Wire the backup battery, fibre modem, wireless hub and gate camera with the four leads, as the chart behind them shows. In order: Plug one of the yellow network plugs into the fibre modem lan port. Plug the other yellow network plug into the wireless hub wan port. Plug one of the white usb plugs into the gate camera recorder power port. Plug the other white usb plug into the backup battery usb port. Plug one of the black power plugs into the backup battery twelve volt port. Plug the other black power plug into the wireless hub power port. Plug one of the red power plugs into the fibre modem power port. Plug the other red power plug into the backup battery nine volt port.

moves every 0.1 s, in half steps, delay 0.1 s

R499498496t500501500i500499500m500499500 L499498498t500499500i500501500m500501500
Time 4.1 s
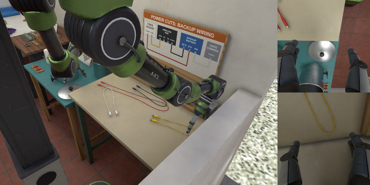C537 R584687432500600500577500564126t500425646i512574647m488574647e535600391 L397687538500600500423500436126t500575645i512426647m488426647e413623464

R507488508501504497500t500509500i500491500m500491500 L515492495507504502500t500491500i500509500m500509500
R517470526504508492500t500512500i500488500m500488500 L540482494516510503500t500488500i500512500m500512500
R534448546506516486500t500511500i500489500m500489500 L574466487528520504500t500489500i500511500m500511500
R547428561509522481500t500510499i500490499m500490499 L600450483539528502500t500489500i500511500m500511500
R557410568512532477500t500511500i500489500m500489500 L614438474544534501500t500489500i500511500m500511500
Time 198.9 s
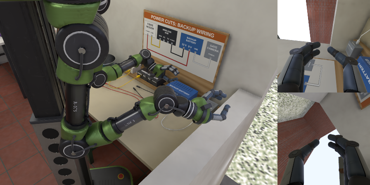C537 R581609387587508548462447576022t500480646i512519647m488519647e450635364 L559648491578489438510599495019t500518646i512483647m488483647e448637470

R497448499e498446501 L497448499e500446500
R497448499e498446501 L498446501e500446500
R497452499e496444499 L498452501e500446500
R497464499e493450498 L498464501e500452500
hold
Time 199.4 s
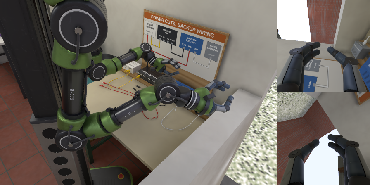C537 R581600387587508548462447576022t500480646i512519647m488519647e449624364 L559638491578489438510599495019t500518646i512483647m488483647e448626470

hold
hold
hold
B500499498
B497497489
B493493474
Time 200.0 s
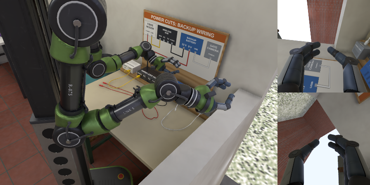C537 R581599385588508547464447577022t500480646i512519647m488519647e447622363 L560637489577489437510599495019t500518646i512483647m488483647e449624469

L496496495 B488488458
B485484446
R493498490 B482481438
B481480433
B480481432
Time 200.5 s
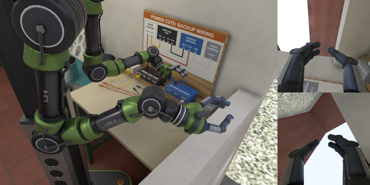C537 R566599351595508530478447582022t500480646i512519647m488519647e428622354 L564637457564489424509599494019t500518646i512483647m488483647e451624457

B482482436
B485485445
B488488457
B492492471
B497496487
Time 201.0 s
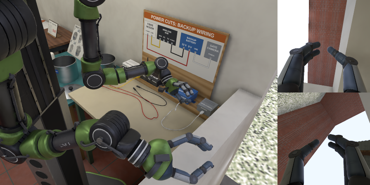C537 R541599318599507510495447585022t500480646i512519647m488519647e409622349 L562637422547489413508599492019t500518646i512483647m488483647e452624447

hold
hold
hold
hold
hold
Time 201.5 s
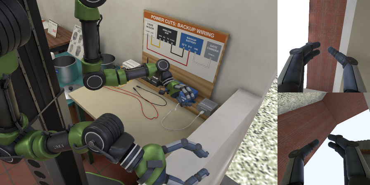C537 R541599317599508509497447585022t500480646i512519647m488519647e409622349 L562637421546489412507599492019t500518646i512483647m488483647e452624447

hold
hold
hold
hold
L498514526501492508500t500501500i500499500m500499500
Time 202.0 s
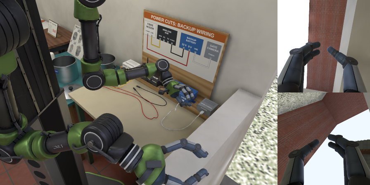C537 R540599317599508509496447585022t500480646i512519647m488519647e409622349 L562637420546489412507599492019t500518646i512483647m488483647e452624447

L495528552503482516500
L493546582504472526500
L489554604506464532500
L485560618507460536500
L479562624508458537500
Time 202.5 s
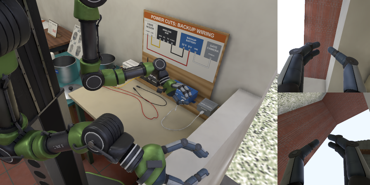C537 R540599317599508509496447585022t500480646i512519647m488519647e409622349 L561646437563501422492599495020t500519646i512482647m488482647e450624444

L474562628508458537500
L469560627508458539500
L465556629508458539500
L461554628508458539500
L455552628508456539500
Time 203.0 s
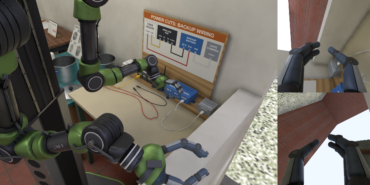C537 R540599317599508509496447585022t500480646i512519647m488519647e409622349 L556659463579524444467594494020t500519646i512482647m488482647e451624441

L450550627508456539500
L445546624506458540500
L441544624504458541500
L436542623504458541500
L434542622504456541500
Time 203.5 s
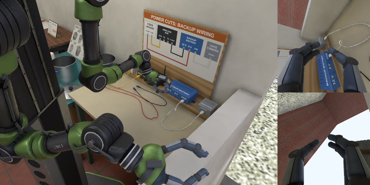C537 R540599317599508509496447585022t500480646i512519647m488519647e409622349 L545669489582548469446582484020t500519646i512482647m488482647e455624442

L429540619504456541500
L426538616503456541500
L421538615501456544500
L419538614499454544500
L416538611498452547500
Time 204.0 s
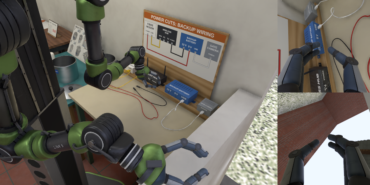C537 R540599317599508509496447585022t500480646i512519647m488519647e409622349 L531677511572569491433567468020t500519646i512482647m488482647e460624449

L415540609499450549500
L416544606497448551500
L417548602494448554500
L427552593493448559500
L437556579493450559500
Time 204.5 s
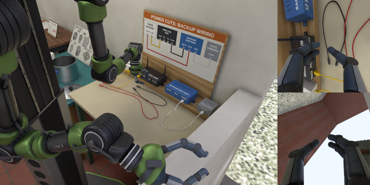C537 R540599317599508509496447585022t500480646i512519647m488519647e409622349 L512688536540591511431538438020t500519646i512482647m488482647e466623462

L457550556495458552500
L473540534496468541500
L486524515498482526500
hold
L496502501
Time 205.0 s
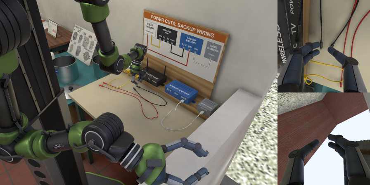C537 R540599317599508509496447585022t500480646i512519647m488519647e409622349 L506696543512598513438518424020t500519646i512482647m488482647e472620474

L496500499501498502500
hold
hold
hold
hold
L499498498
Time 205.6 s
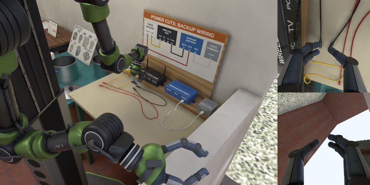C537 R540599317599508509496447585022t500480646i512519647m488519647e409622349 L506697543511598514438517423020t500519646i512482647m488482647e472620474

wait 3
L498508513496504501500
L498518526493508504500
L500528534493510504500
L503534530494512506500
L503536522495510506500
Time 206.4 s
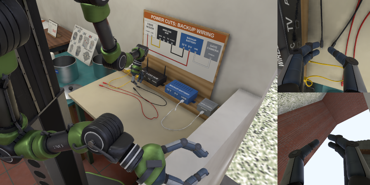C537 R540599317599508509496447585022t500480646i512519647m488519647e409622349 L506700547509599510435514425020t500519646i512482647m488482647e476617482

L502534514495508504500
L499530504
L498526501
L497520499
L497514497
